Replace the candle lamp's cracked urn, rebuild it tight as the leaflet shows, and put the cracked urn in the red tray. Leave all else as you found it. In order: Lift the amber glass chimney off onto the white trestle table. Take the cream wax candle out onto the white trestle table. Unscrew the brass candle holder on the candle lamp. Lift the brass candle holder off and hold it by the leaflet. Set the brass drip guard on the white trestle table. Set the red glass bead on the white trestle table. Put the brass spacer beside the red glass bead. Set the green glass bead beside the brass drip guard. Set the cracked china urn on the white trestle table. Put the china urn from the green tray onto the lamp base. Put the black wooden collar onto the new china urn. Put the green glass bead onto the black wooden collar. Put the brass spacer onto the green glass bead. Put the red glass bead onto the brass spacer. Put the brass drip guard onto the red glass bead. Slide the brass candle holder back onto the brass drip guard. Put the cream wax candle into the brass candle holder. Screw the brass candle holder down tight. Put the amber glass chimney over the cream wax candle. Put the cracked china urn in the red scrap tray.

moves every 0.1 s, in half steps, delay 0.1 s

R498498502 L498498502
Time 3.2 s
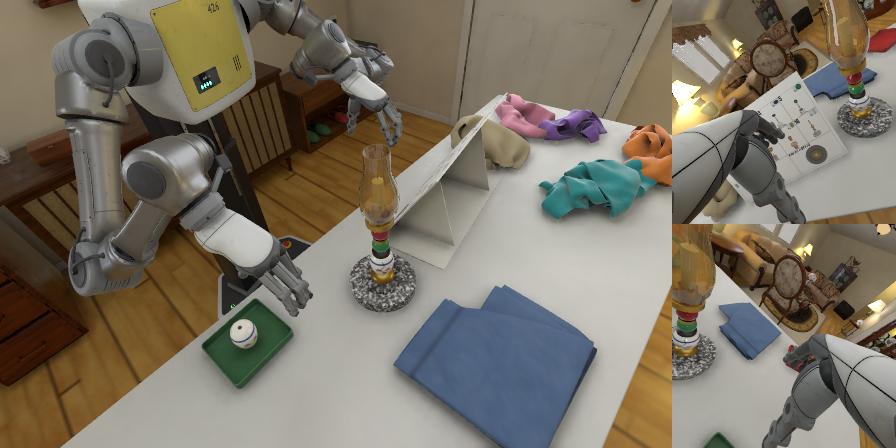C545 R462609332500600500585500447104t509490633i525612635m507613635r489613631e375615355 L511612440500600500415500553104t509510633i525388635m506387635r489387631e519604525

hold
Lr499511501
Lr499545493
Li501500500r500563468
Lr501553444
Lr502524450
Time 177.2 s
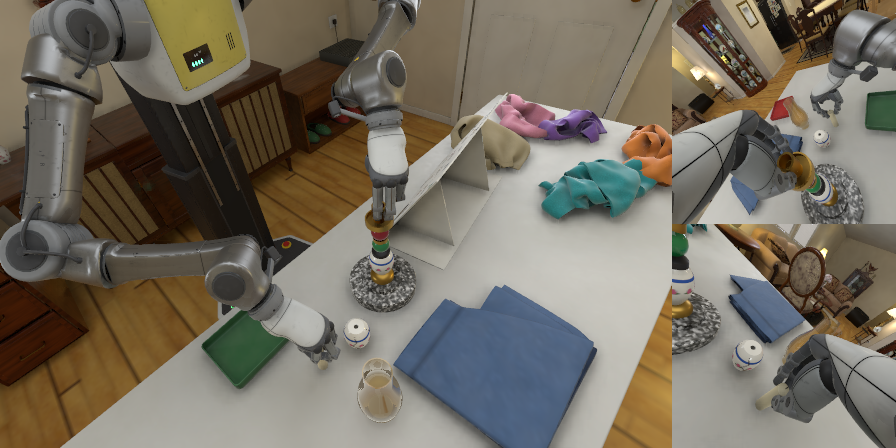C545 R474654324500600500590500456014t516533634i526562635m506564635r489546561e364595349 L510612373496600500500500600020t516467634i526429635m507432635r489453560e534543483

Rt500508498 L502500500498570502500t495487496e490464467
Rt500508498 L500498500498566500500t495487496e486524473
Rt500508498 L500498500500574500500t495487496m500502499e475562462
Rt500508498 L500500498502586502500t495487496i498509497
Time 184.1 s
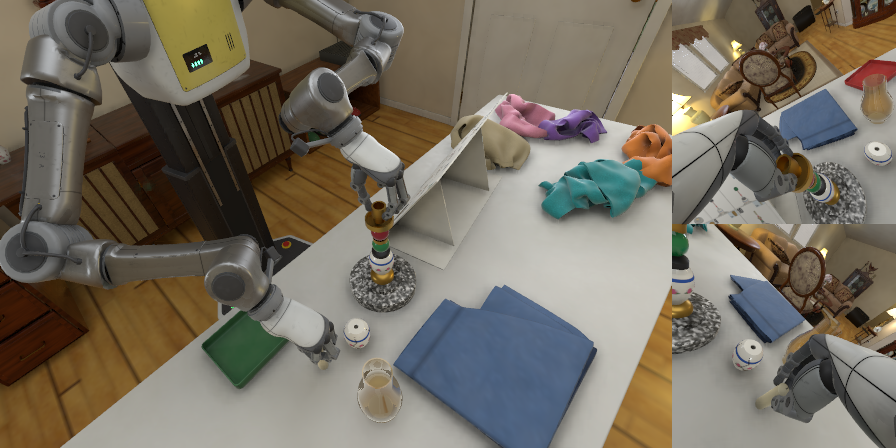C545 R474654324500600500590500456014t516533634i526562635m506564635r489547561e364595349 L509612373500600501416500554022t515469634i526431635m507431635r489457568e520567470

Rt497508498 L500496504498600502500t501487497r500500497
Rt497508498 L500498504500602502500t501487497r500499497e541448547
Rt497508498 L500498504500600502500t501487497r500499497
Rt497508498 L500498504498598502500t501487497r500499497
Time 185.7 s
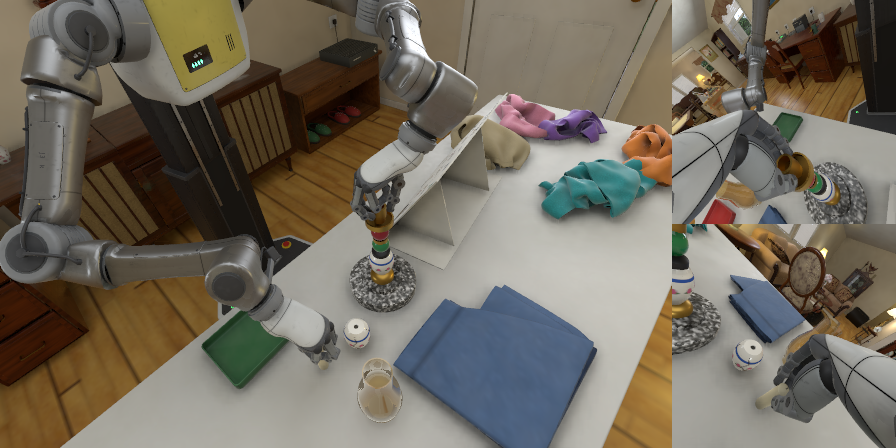C545 R474654324500600500590500456014t516533634i526562635m506564635r489547561e364595349 L509612372500600500594499534026t515471634i526429635m507430635r489453560e524547465

Rt497508498 L502498504498404500500t499504500i500496500m500495500
Rt497508498 L498498506498408502500t500503500m500496500
Rt497508498 L496496504498414502500i500497500e524488550
Rt497508498 L496498504498418500500t500501500i500499500m500499500r500502504
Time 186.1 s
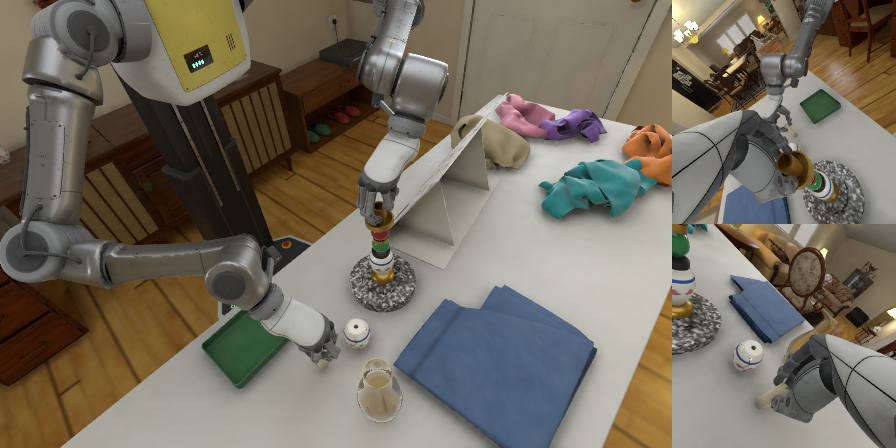C545 R474654325500600500590500456014t516533634i526562635m506564635r489547561e364595349 L510612373501600502558498581032t515474634i526425635m507425635r489453560e531542477

Rt497508498 L494500504496420500500r500501506
Rt497508498 L494498502496416500500r500501506
Rt497508498i499497499 L498498502498404500500r500501506
Rt497508498 L500498502498394498500r500502505
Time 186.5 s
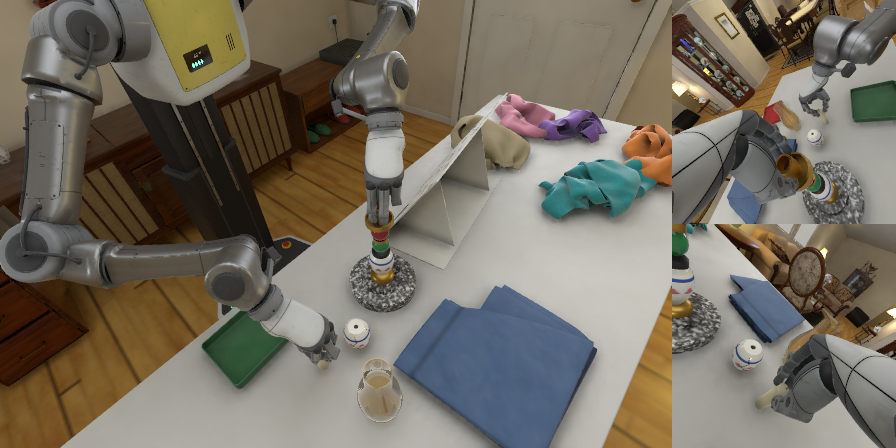C545 R474654324500600500590500456014t516533634i526562635m506564635r489547561e364595349 L510612373499600501490498599034t514475634i526424635m507424635r489455567e532551482

Rt497508498 L498500502498390496500
Rt497508498 L496498502498388498500
Rt497508498 L498498502500388498500r500500501e438540419
Rt497508498 L500498502502404496500t501497500i500503500m500503500e440520421
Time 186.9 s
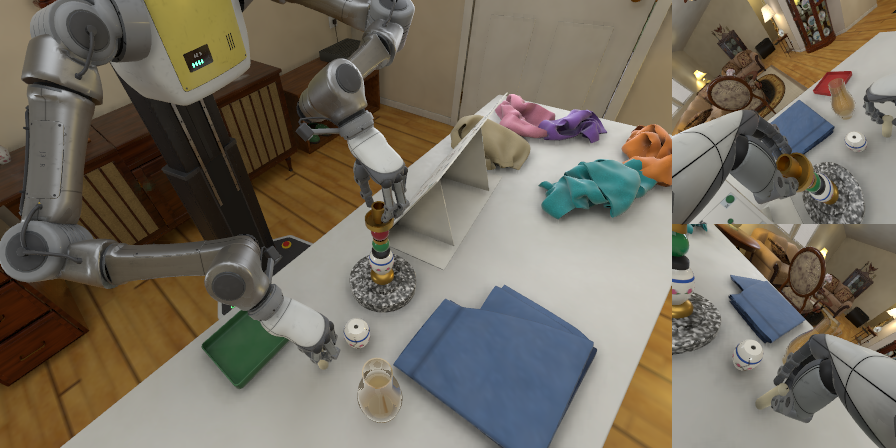C545 R474654324500600500590500456014t516533634i525562635m506564635r489547561e364595349 L509612373498600499420499560034t514475634i526424635m507424635r489457571e521563470

Rt497508498 L498498502502436496500t501495500i500505500m500505500e460496441
Rt497508498 L498498504502470496500t501495500i500505500m500505500e486480469
Rt497508498 L500498506502500498500t501496500i500504500m500504500
Rt497508498 L500498504500532500500t500497499i499501499m499502499
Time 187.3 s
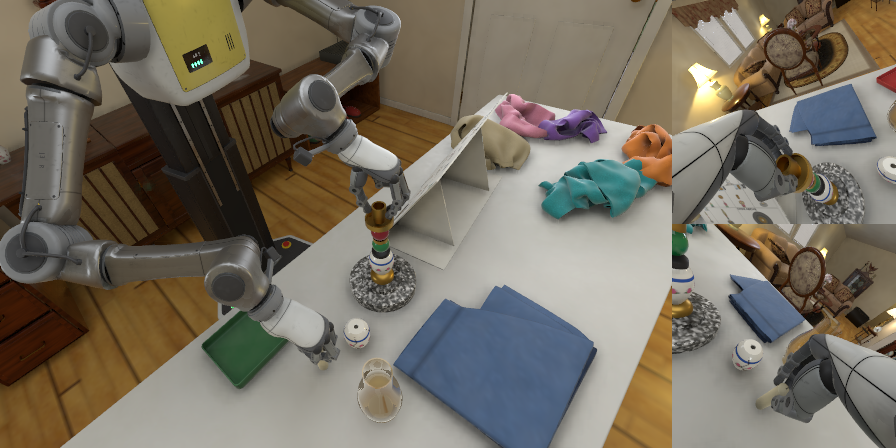C545 R474654324500600500590500456014t516533634i525562635m506564635r489547561e364595349 L509612373500600500403500524025t515470634i526429635m507429636r489457571e517561463

Rt497508498 L500498502500572500500t501492498i499503499m499504498r500500497
Rt497508498 L500498504500600500500t501486496i499505498m499505497
Rt497508498 L502496504500608500500t501487497m500505498r500500497
Rt497508498 L502496504498610502500t501487497i500505499m500506498r500500497
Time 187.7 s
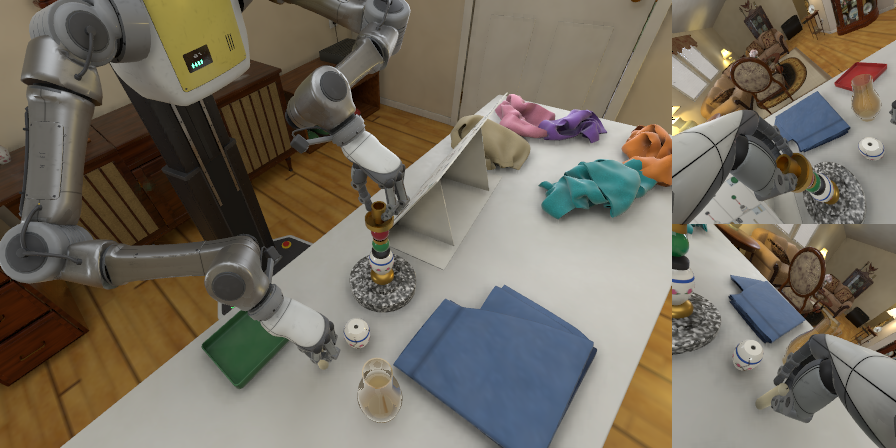C545 R474654325500600500590500456014t516533634i525562635m506564635r489547561e364595349 L509612373500600501432499573022t515468634i525431635m506430634r489457569e527557476

Rt497508498 L502496504498610502500t500488497r500500497e539446549
Rt497508498 L500498504498606502500t500488496i499505499r500500497
Rt497508498 L500496502498592502500t500488497r500499497
Rt497508498 L502496502498582504500t500488497r500499497
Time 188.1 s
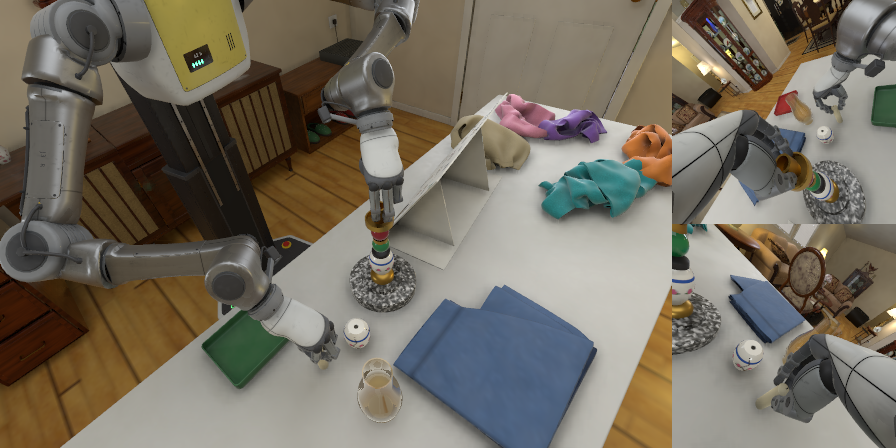C545 R474654324500600500590500456014t516533634i525562635m506564635r489547561e364595349 L509612373501600501505499600021t516468634i526431635m506430635r489456565e533543482

Rt497508498 L504496502500578502500t500488497r500499497
Rt497508498 L502496500500576500500t500488497r500499497e483500463
Rt497508498 L500496500498576502500t499489497e475556462
Rt497508498 L502496502500584502500t499488497r500499499
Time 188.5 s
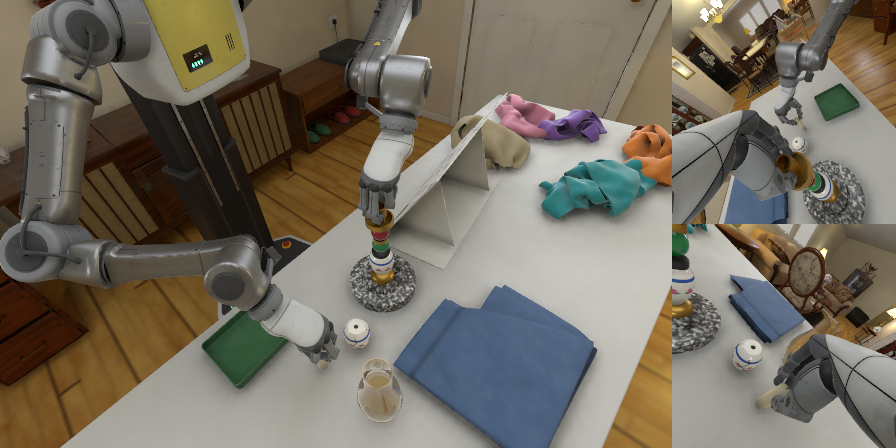C545 R473654324500600500590500456014t516533634i525562635m506564635r489547561e364595349 L509612373502600501559499580021t515468634i525431635m506431635r489455561e531542476

Rt497508498 L502496502502598502500t499488497r500499499
Rt497508498 L498496500500586502500t499495499i500503499m500503499
Rt497508498 L496496502500554502500t500501500i500501500m500501500r500501500
Rt497508498 Lt500501500r500501501
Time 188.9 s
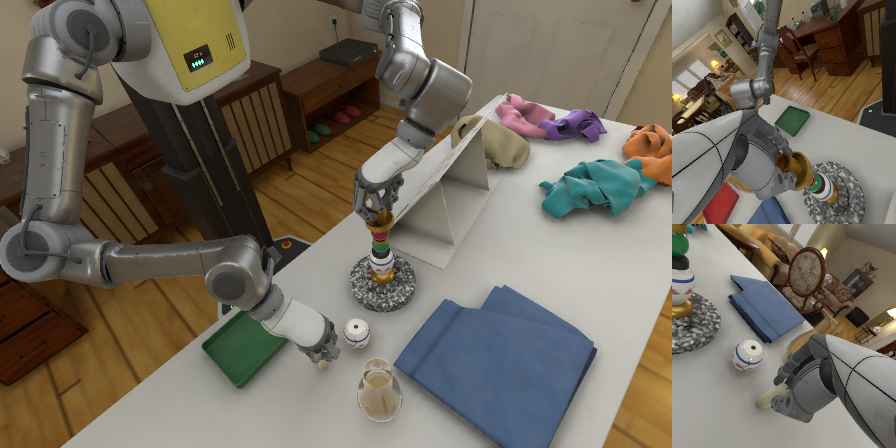C545 R474654324500600500590500456014t516533634i525562635m506564635r489547561e364595349 L510612373500600499595500531022t515468634i526430635m506430635r489454560e521546462

Rt497508498 L498496504500492500500t500501500i499499500m500499500
Rt497508498 L498498502500456498500t500501500
Rt497508498 L502498502500418498500t500501500i500498500m500498500
Rt497508498 L500498506500402500500t499504500i500496500m500496500e550484580
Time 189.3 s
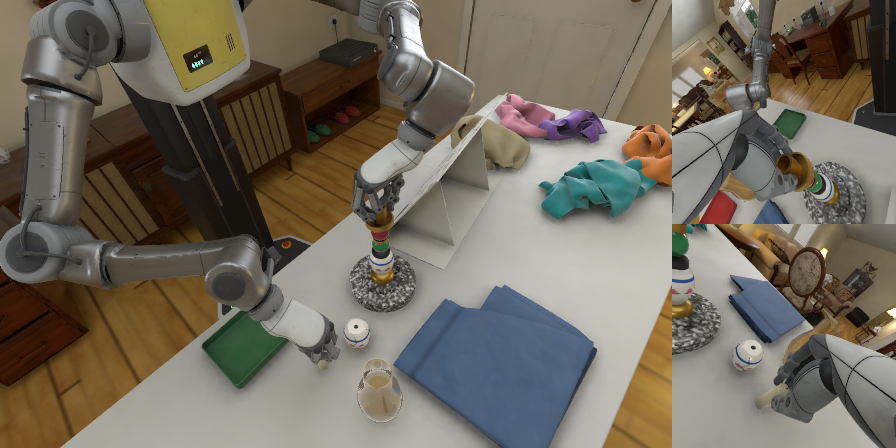C545 R474654324500600500590500456014t516533634i525562635m506564635r489547561e364595349 L510612372501600501588499548026t515471634i525428635m506429635r489455561e527546470

Rt497508498 L498498506498408502500
Rt497508498 L496498504496414502500e525490546
Rt497508498 L496498504496416500500m500499500r500501505e513520537
Rt497508498 L494498504498418500500m500499500r500501506
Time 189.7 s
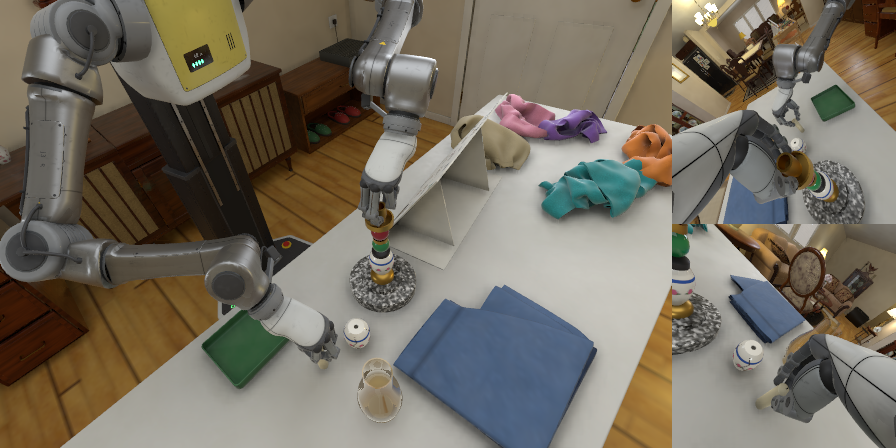C545 R474654325500600500590500456014t516533634i525562635m506564635r489547561e364595349 L510612373501600502544498590033t515474634i525425635m506425635r489455561e532542479

Rt497508498 L496498504498412500500r500501506
Rt497508498 L498498502496400500500r500501505
Rt497508498 L498498502496392498500r500501504
Rt497508498 L498500502498390498500r500500503
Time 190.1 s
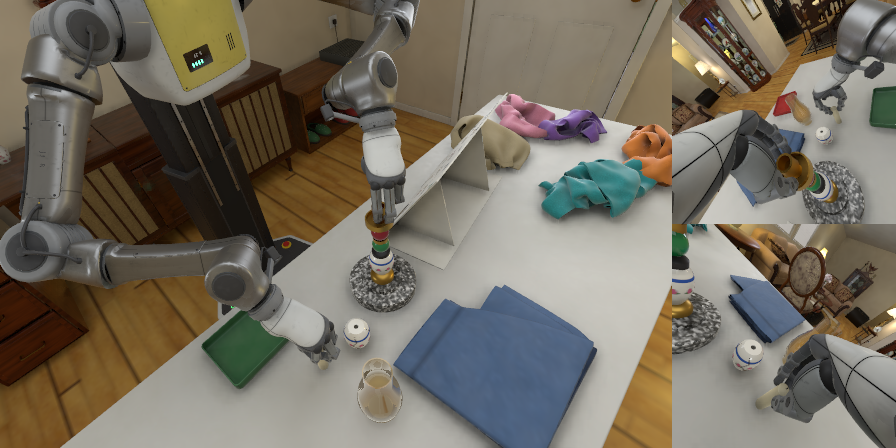C545 R474654324500600500590500456014t516533634i525562635m506564635r489547561e364595349 L509612373499600501478499597034t514474634i525424635m506424635r489456568e531554483

Rt497508498 L498500500500390498500e447542428
Rt497508498 L498498500502390496500
Rt497508498 L498496502502406496500t501497500i500503500m501503500e441518424
Rt497508498 L498498504502440496500t501495500i500504500m501505500e464494445
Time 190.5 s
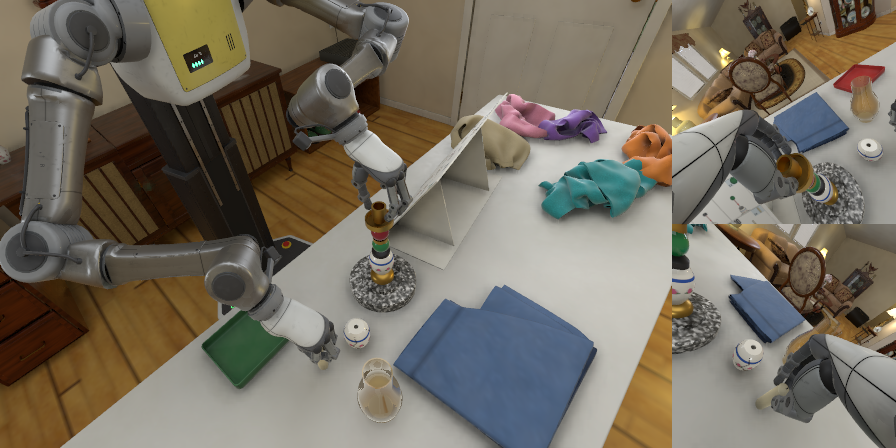C545 R474654324500600500590500456014t516533634i525562635m506564635r489547561e364595349 L509612373499600499409499541034t514474634i525425635m506424635r489456571e517565466

Rt497508498 L500498504502474496500i500504500e488478471
Rt497508498 L500498506502502498500t501496500i500505500m500504500
Rt497508498 L500498506500536500500t500497499i500501499m499501499
Rt497508498 L500498504500576500500t501492498i500503499m499503499r500500497
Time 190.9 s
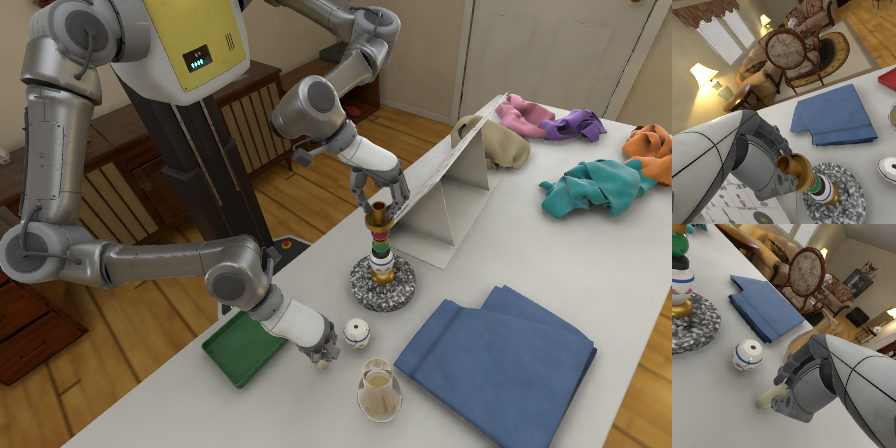C545 R474654324500600500590500456014t516533634i525562635m506564635r489547561e364595349 L509612373500600500405500530024t515470634i525430635m507429635r489456571e519562466

Rt497508498 L500498504500600500500t501486496i499505498m500505498
Rt497508498 L502498504500608500500t501487497r500500497
Rt497508498 L502498504498610502500t501487497i499505499m500506498r500500497
Rt497508498 L500498502498612502500t501488497r500500497
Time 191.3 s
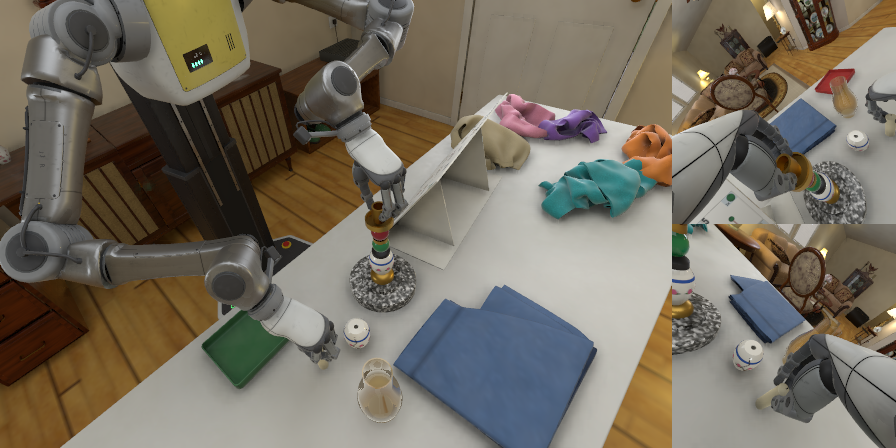C545 R474654325500600500590500456014t516533634i525562635m506564635r489547561e364595349 L509612373501600501450499586022t515468634i525430635m507430635r489456568e529556480

Rt497508498 L500498502498606502500t500488497r500500497
Rt497508498 L502498502498592504500t500488497r500499497
Rt497508498 L502496502500580504500t500488497r500499497
Rt497508498 L502496502500576502500t500488497r500499497
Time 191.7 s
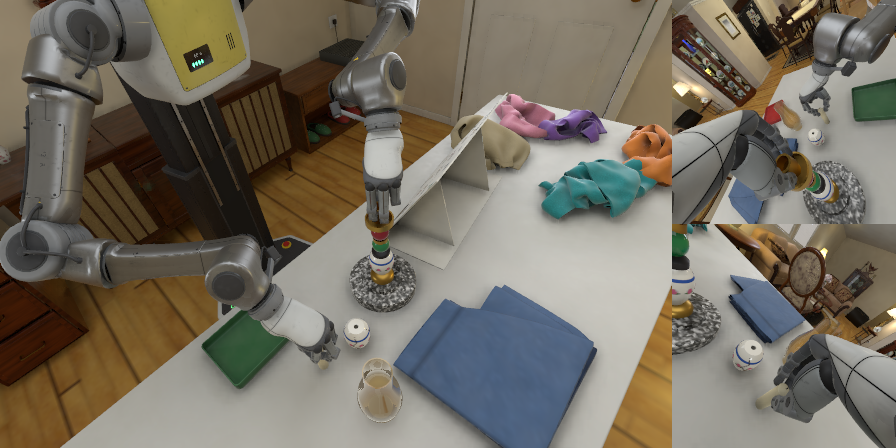C545 R474654325500600500590500456014t516533634i525562635m506564635r489547561e364595349 L509612373501600501515499599022t515468634i525430635m506430635r489456564e533545482

Rt497508498 L502496500498578500500t500488497e483502461
Rt497508498 L500496500498580500500t500488496r500499498e471552456
Rt497508498 L500498502500588502500t500488496
Rt497508498 L500498502502600502500t500490497m500504499r500499499
